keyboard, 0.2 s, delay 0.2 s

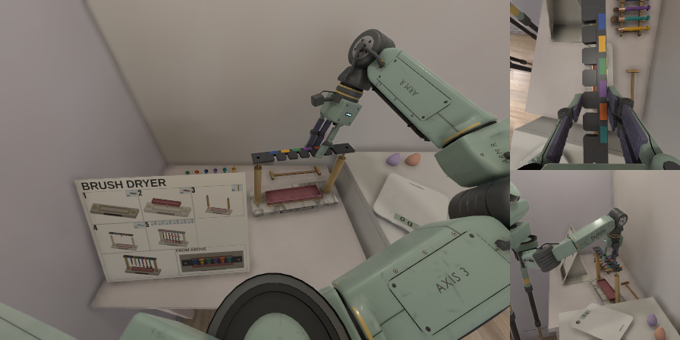R 186 314 409, -28 95 -15, -15 11 98, 39. Base. Camera 564, 0 71 71, 100 0 0

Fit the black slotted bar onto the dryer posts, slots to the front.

> f11 x13
